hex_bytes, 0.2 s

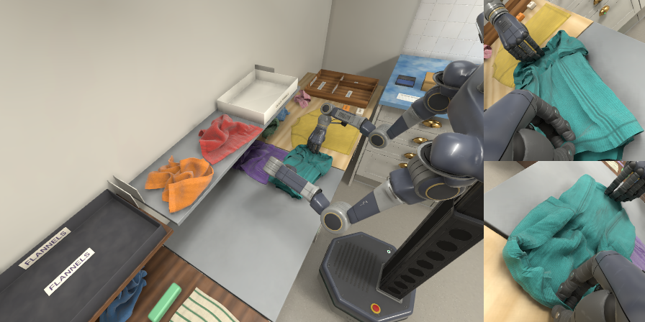R 352 958 993, 0 100 0, -58 0 -81, 0, tips 16 41 123, 21 56 125, 4 56 124, -13 52 122, -27 54 109. L 154 912 732, 0 100 0, -64 0 -77, 0, tips 16 -43 122, 21 -57 125, 4 -55 124, -13 -52 122, -27 -53 109. Base. Camera 978, -6 71 70, 100 8 0

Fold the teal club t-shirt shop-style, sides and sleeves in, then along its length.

8047F47957AF7F781CFFF8008008008008008007FD7EC8048008008007FF7F4800800800800800800800FFF800800800800800800800800800800800800800800800800800800
